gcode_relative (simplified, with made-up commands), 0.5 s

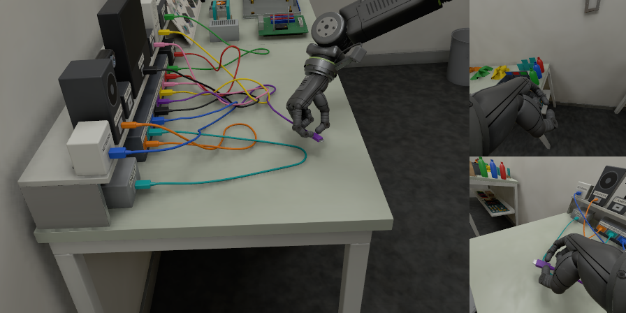R 197 -505 823, 0 45 -89, 100 0 -1, 2, tips 14 29 90, 18 49 92, 5 38 52, -8 35 46, -18 35 42. L 420 304 1042, 4 -50 -87, -100 -9 1, 4, tips 15 -27 91, 15 -51 92, 6 -36 62, -8 -34 56, -18 -33 50. Base. Camera 630 117 1317, -32 -75 -58, -90 43 -6

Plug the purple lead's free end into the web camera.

T1 G91 G1 X17.9 Y66.0 Z-13.3 A0.1 B-0.1 C-5.1 S0.0
T1 M100 (thumb) 1.8 1.3 -1.1
T1 M100 (index) 0.6 -1.5 -0.9
T1 M100 (ring) -0.4 1.1 -0.2
T1 M100 (little) -0.3 0.0 1.1
